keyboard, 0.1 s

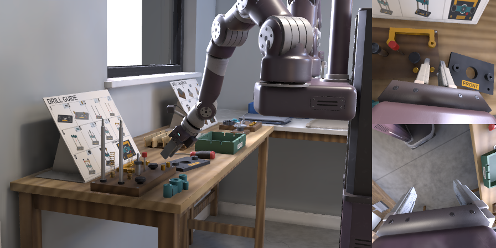R 456 102 1740, 0 100 0, -83 0 56, 94. L -56 337 1567, -57 76 33, 50 0 87, 24. Base. Camera 407, 0 15 99, 100 -2 0

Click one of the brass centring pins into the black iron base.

L> f8
